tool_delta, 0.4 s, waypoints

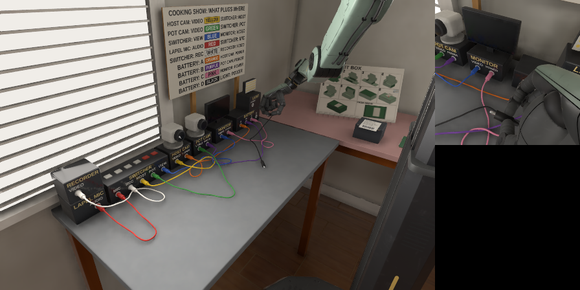R 252 515 1214, -13 88 -45, -82 15 55, 0, tips 22 43 128, 25 68 130, 8 54 76, -14 52 67. Base. Camera 635, 0 48 88, 100 -1 0

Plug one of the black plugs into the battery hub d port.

R467513469479508548500t504521488i503481487m500500500r500500500
